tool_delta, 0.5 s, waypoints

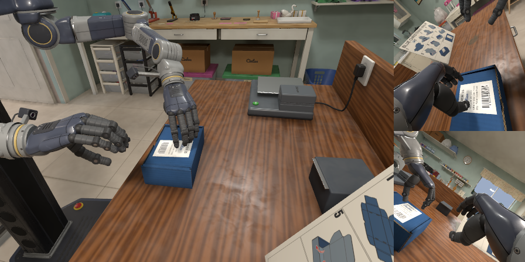R -181 274 366, 70 71 10, 70 -71 8, 49, tips 15 15 125, 21 79 126, 4 79 125, -13 79 122, -28 81 109. L -68 342 506, 5 98 -17, -25 18 95, 50, tips 15 -14 124, 24 -78 128, 2 -78 127, -13 -76 122, -28 -79 110. Base. Camera 448, -2 54 84, 100 4 0

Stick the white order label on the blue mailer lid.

R501500500500500500501t500500500i500500500m500500500r500500500l500500500 L492583439500500500502t500500500i499498498m501498499r500496500l500497499 B500500500
